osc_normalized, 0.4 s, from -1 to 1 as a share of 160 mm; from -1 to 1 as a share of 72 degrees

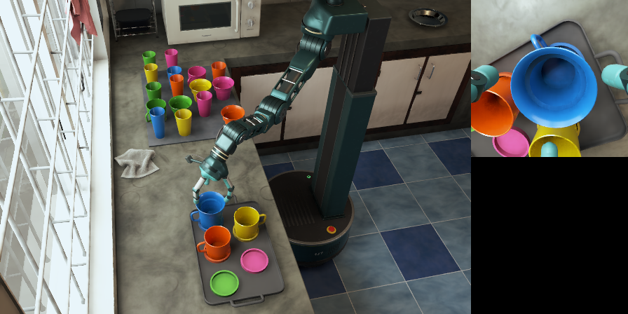R 580 467 166, 16 8 -98, -83 -52 -18, 105, tips 0 -60 152, 54 31 152, -52 30 152. Base. Camera 717 1535 1375, -15 -71 -69, -98 19 1

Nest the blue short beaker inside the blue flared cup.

[0.320, -0.514, 0.076, -0.002, 0.005, -0.119, -0.22, 0.000, -0.016, 0.000, -0.023, -0.013, -0.001, 0.018, -0.007, -0.001, 0.000, 0.000, 0.000]
